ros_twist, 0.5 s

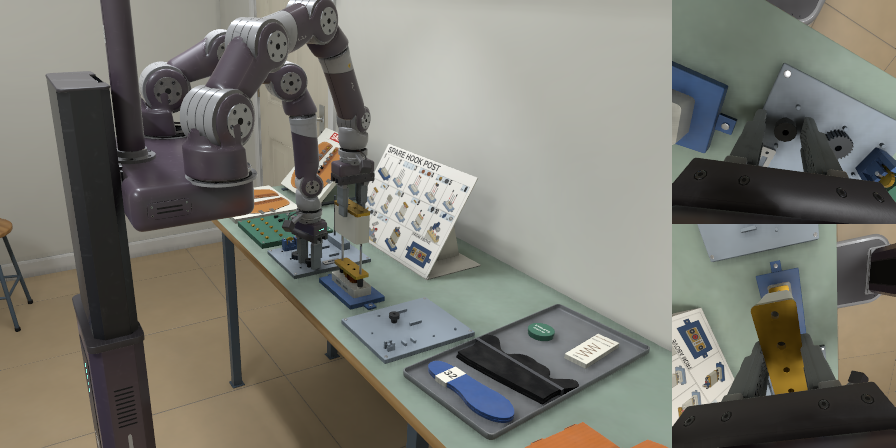R 444 -9 225, -1 0 -100, -100 0 1, 39. L 404 151 30, 0 1 -100, -26 97 1, 42. Base. Camera -273 -1250 742, 44 82 -36, 88 -47 1

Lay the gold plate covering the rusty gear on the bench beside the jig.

right_twist: {linear: {x: 0.009, y: -0.049, z: 0.072}, angular: {x: 0.00, y: 0.00, z: 0.00}}
right_gripper: {position: 0.000}
left_twist: {linear: {x: 0.001, y: 0.000, z: 0.039}, angular: {x: -0.01, y: -0.01, z: 0.04}}
left_gripper: {position: 0.042}
cmd_vel: {linear: {x: 0.000, y: 0.000}, angular: {z: 0.000}}
